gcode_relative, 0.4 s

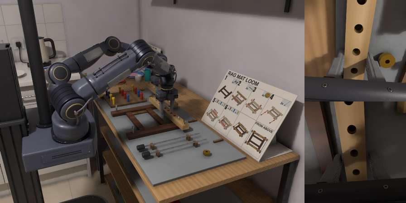R 576 0 46, 0 0 -100, 100 0 0, 48. L 668 273 38, 0 0 -100, -100 0 0, 36. Base. Camera -19 -1185 645, 37 85 -38, 92 -40 -1

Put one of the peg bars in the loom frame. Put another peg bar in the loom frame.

T1 G91 G1 X0.1 Y0.0 Z16.5 A0.0 B0.0 C0.0 S49.7
T2 G91 G1 X0.2 Y0.4 Z10.7 A0.0 B0.0 C0.0 S25.9
